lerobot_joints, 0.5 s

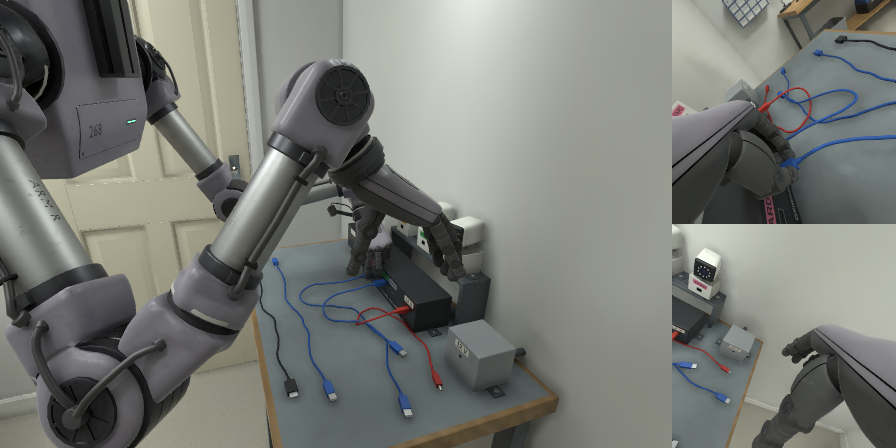R joints 25 23 123 -156 108 -167, 488 -226 296, 0 0 -100, 100 0 0, 96, tips 15 -12 123, 26 105 124, 5 106 125, -16 106 122, -40 102 103. L joints 25 3 79 42 -94 -74, 537 176 55, 2 -5 -100, -18 98 -5, 9, tips 16 -33 124, 21 -57 126, 5 -57 125, -12 -43 55, -28 -40 51. Torso joints 726. Base. Camera 362 -621 514, 11 92 -37, 99 -11 0
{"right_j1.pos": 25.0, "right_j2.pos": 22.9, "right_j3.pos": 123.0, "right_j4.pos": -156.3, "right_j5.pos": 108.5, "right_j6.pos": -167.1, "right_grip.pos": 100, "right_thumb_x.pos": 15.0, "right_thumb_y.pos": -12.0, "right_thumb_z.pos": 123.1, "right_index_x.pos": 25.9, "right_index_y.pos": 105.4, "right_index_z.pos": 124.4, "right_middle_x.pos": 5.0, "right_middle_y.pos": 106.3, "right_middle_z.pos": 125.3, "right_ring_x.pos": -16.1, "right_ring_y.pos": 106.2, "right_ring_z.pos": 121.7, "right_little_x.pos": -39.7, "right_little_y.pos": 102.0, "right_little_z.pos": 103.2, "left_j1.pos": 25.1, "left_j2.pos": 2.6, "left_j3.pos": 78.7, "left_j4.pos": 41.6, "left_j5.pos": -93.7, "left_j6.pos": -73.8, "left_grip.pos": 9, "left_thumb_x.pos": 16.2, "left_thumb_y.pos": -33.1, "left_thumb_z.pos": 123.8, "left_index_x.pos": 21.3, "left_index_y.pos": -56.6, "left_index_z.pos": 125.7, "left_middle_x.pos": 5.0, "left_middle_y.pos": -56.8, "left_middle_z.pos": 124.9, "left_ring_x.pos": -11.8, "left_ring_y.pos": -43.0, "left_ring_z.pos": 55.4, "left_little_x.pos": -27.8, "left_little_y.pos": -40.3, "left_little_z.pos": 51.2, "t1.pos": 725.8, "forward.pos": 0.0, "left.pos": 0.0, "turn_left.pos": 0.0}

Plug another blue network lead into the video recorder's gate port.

{"right_j1.pos": 25.2, "right_j2.pos": 22.7, "right_j3.pos": 122.9, "right_j4.pos": -156.5, "right_j5.pos": 108.4, "right_j6.pos": -167.2, "right_grip.pos": 100, "right_thumb_x.pos": 15.0, "right_thumb_y.pos": -12.0, "right_thumb_z.pos": 123.1, "right_index_x.pos": 25.9, "right_index_y.pos": 105.4, "right_index_z.pos": 124.4, "right_middle_x.pos": 5.0, "right_middle_y.pos": 106.3, "right_middle_z.pos": 125.3, "right_ring_x.pos": -16.1, "right_ring_y.pos": 106.2, "right_ring_z.pos": 121.8, "right_little_x.pos": -39.7, "right_little_y.pos": 102.0, "right_little_z.pos": 103.2, "left_j1.pos": 26.8, "left_j2.pos": 2.8, "left_j3.pos": 76.1, "left_j4.pos": 41.4, "left_j5.pos": -93.0, "left_j6.pos": -75.4, "left_grip.pos": 0, "left_thumb_x.pos": 20.1, "left_thumb_y.pos": -68.1, "left_thumb_z.pos": 106.8, "left_index_x.pos": 19.2, "left_index_y.pos": -32.4, "left_index_z.pos": 113.7, "left_middle_x.pos": 5.0, "left_middle_y.pos": -42.2, "left_middle_z.pos": 117.1, "left_ring_x.pos": -11.6, "left_ring_y.pos": -42.2, "left_ring_z.pos": 56.0, "left_little_x.pos": -27.6, "left_little_y.pos": -40.4, "left_little_z.pos": 51.2, "t1.pos": 725.7, "forward.pos": 0.0, "left.pos": -0.2, "turn_left.pos": 0.0}
